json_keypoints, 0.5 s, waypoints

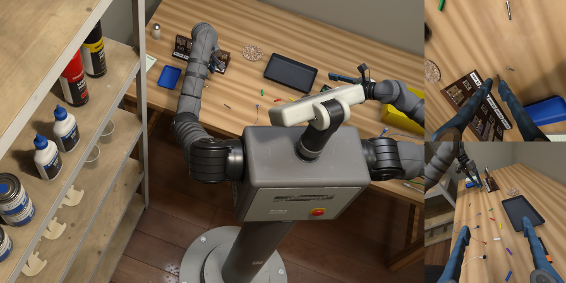R 474 -249 168, 47 69 -55, 82 -57 -2, 124. L 643 171 48, 15 -16 -98, -41 89 -21, 15. Camera -526 396 1495, 50 -13 -86, -7 -99 11
{"right": {"points": [417.6, -331.8, 234.3, 414.9, -207.9, 169.4, 532.9, -290.3, 166.7]}, "left": {"points": [624.5, 190.3, 165.3, 635.5, 186.6, 44.6, 649.9, 155.4, 52.0]}}

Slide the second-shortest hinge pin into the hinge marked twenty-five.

{"right": {"points": [417.7, -331.9, 234.2, 414.8, -207.9, 169.4, 532.9, -290.2, 166.7]}, "left": {"points": [642.3, 174.8, 148.7, 625.4, 180.4, 28.7, 654.0, 160.0, 28.9]}}
